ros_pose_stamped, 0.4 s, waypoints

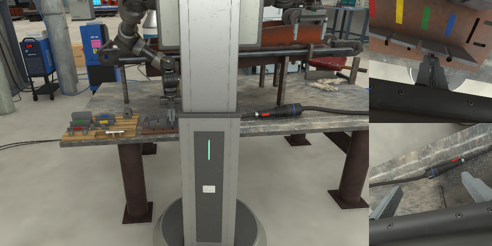R 356 -461 463, 0 0 -100, 0 100 0, 110. L 304 193 72, 0 0 -100, 14 -99 0, 5. Base. Camera -1046 3 678, 90 8 -42, 7 -100 -4
right_pose: {position: {x: 0.3556, y: -0.4613, z: 0.4634}, orientation: {x: 0.000, y: -1.000, z: 0.000, w: 0.000}}
right_gripper: {position: 0.1100}
left_pose: {position: {x: 0.3041, y: 0.1928, z: 0.0722}, orientation: {x: -0.998, y: -0.068, z: -0.001, w: 0.002}}
left_gripper: {position: 0.0051}
base: {forward: 0.0000, left: 0.0000, turn_left: 0.000}

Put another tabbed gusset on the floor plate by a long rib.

right_pose: {position: {x: 0.3556, y: -0.4615, z: 0.4633}, orientation: {x: 0.000, y: -1.000, z: 0.000, w: 0.000}}
left_pose: {position: {x: 0.3068, y: 0.1931, z: 0.0534}, orientation: {x: -0.998, y: -0.069, z: -0.004, w: 0.001}}
left_gripper: {position: 0.0001}
